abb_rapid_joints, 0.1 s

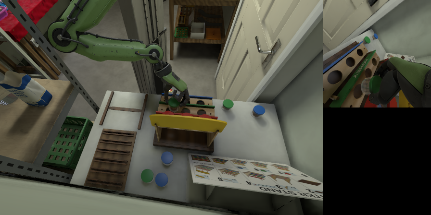R joints -46 52 137 -55 17, 281 -318 174, 10 -42 -90, 91 40 -8, 45, tips 15 17 124, 24 76 125, 6 76 125, -10 43 56. Torso joints 861. Base. Camera 473 -637 741, -33 40 -85, 82 57 -6
MoveAbsJ [-46.1,52.2,137.5,-54.8,16.9], vmax, fine, tool0;
g_MoveTo 44.5;
Set_thumb [14.6,16.5,124.1];
Set_index [23.6,76.4,125.3];
Set_middle [6.1,75.6,125.3];
Set_ring [-10.0,42.9,55.7];
Set_torso [861.3];
Set_base [0.0,0.0,0.0];

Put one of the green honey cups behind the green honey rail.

MoveAbsJ [-50.9,60.2,136.6,-51.0,22.8], vmax, fine, tool0;
g_MoveTo 30.0;
Set_thumb [15.2,28.4,122.3];
Set_index [23.2,69.8,124.4];
Set_middle [6.1,70.2,123.5];
Set_ring [-10.0,43.0,55.7];
